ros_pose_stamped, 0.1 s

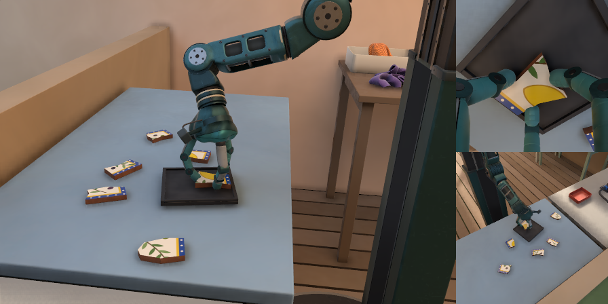R 345 66 31, 1 0 -100, 51 -86 1, 45, tips 0 -30 152, 26 15 152, -28 16 152. Base. Camera 229 915 452, 9 -92 -39, -99 -11 3
pose: {position: {x: 0.3453, y: 0.0658, z: 0.0315}, orientation: {x: 0.964, y: 0.266, z: 0.007, w: 0.004}}
gripper: {position: 0.0453}
thumb: {thumb_x: 0.0000, thumb_y: -0.0301, thumb_z: 0.1524}
index: {index_x: 0.0263, index_y: 0.0152, index_z: 0.1518}
middle: {middle_x: -0.0280, middle_y: 0.0162, middle_z: 0.1523}
base: {forward: 0.0000, left: 0.0000, turn_left: 0.000}

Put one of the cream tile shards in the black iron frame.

pose: {position: {x: 0.3445, y: 0.0658, z: 0.0293}, orientation: {x: 0.964, y: 0.266, z: 0.007, w: 0.004}}
gripper: {position: 0.0302}
thumb: {thumb_x: 0.0000, thumb_y: -0.0205, thumb_z: 0.1492}
index: {index_x: 0.0173, index_y: 0.0112, index_z: 0.1488}
middle: {middle_x: -0.0170, middle_y: 0.0072, middle_z: 0.1474}
